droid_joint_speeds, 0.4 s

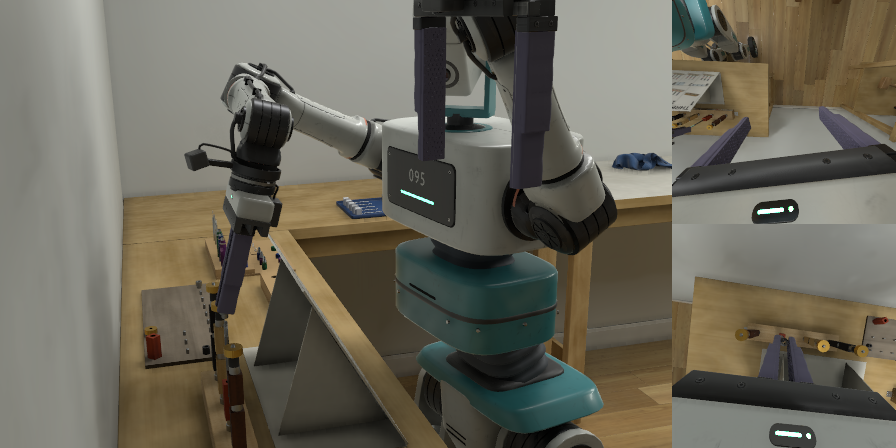R joints 117 6 -99 87 102 -86 -90, 476 23 237, 26 -5 -96, -19 -98 0, 13. L joints 150 4 112 45 29 115 128, 383 485 508, 0 0 -100, 0 100 0, 128. Torso joints 387. Base. Camera 770 1033 635, -41 -87 -27, -90 43 -2

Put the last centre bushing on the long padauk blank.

[-0.20, -0.01, -0.18, 0.14, -0.20, 0.23, 0.15, 1.00, 0.00, -0.01, 0.00, 0.02, 0.00, -0.01, 0.00, 0.00, 0.004, 0.000, 0.000, 0.000]
